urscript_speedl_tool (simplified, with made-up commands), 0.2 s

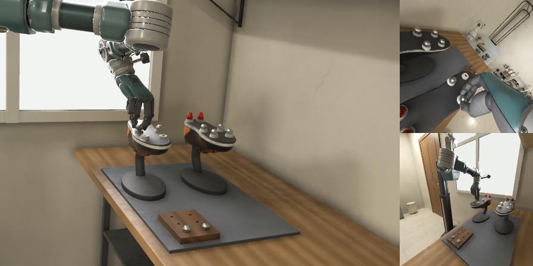R -136 331 1327, -1 100 2, 76 1 -65, 12, tips 13 33 125, 24 59 126, 6 59 125, -9 41 58, -21 41 52. Base. Camera 533, 2 25 97, 100 -10 0

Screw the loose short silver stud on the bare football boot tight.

speedl(in_tool([0.000, 0.004, -0.004, -0.03, 0.02, 1.98]), a=5)
rq_move(255)
set_thumb([0.000, 0.000, 0.000])
set_index([0.000, 0.000, 0.000])
set_middle([0.000, 0.000, 0.000])
set_ring([-0.004, 0.008, -0.007])
set_little([0.000, 0.000, 0.000])
set_base([0.000, 0.000, 0.00])
